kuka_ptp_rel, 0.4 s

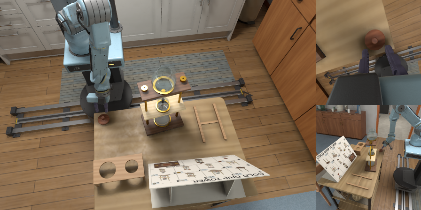R joints -32 48 -14 140 19 -36 34, 451 93 794, 46 -8 -88, -17 -99 0, 36. Torso joints 530. Base. Camera 1002 275 1742, -49 8 -87, 15 99 0

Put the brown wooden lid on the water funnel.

PTP_REL {A1 1.87, A2 2.30, A3 0.73, A4 -1.49, A5 -0.79, A6 -1.26, A7 0.55}
